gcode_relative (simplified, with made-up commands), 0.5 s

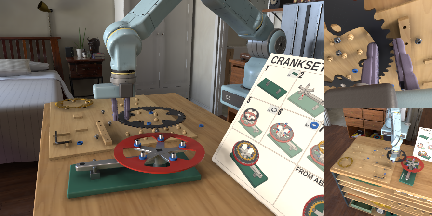R 666 176 924, 1 1 -100, 100 -7 1, 18. Base. Camera 822 866 1156, -34 -89 -29, -93 35 1

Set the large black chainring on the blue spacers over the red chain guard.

G91 G1 X22.4 Y99.0 Z6.3 A-0.1 B0.1 C-7.4 S0.0
